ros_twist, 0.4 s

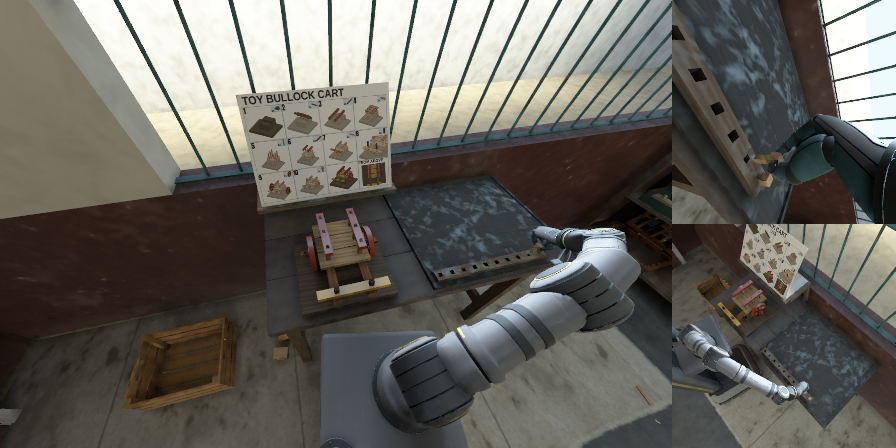R 421 -521 844, 10 -41 -91, 97 23 0, 2, tips 13 28 104, 13 50 105, 5 37 54. Base. Camera 17 155 1448, 65 -2 -76, -3 -100 0

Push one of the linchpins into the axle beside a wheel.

twist: {linear: {x: 0.057, y: 0.119, z: 0.148}, angular: {x: 0.00, y: 0.00, z: 0.00}}
gripper: {position: 0.000}
thumb: {thumb_x: 0.000, thumb_y: 0.000, thumb_z: 0.000}
index: {index_x: 0.000, index_y: 0.000, index_z: 0.000}
middle: {middle_x: 0.000, middle_y: 0.000, middle_z: 0.000}
cmd_vel: {linear: {x: 0.000, y: 0.000}, angular: {z: 0.000}}
